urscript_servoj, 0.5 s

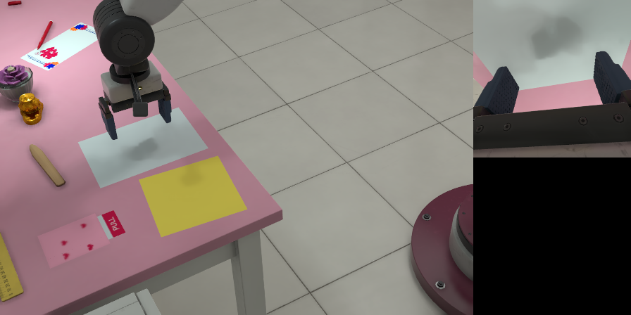R joints -35 28 22 85 0 42 -99, 783 540 803, 4 3 -100, 72 69 5, 94. Camera 262 1387 1539, 28 -70 -66, -95 -30 -8
servoj([-0.6145, 0.4971, 0.3762, 1.4870, 0.0073, 0.7340, -1.7277])
rq_move(0)

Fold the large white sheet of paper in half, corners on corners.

servoj([-0.6239, 0.5473, 0.3859, 1.4605, -0.0069, 0.7434, -1.6993])
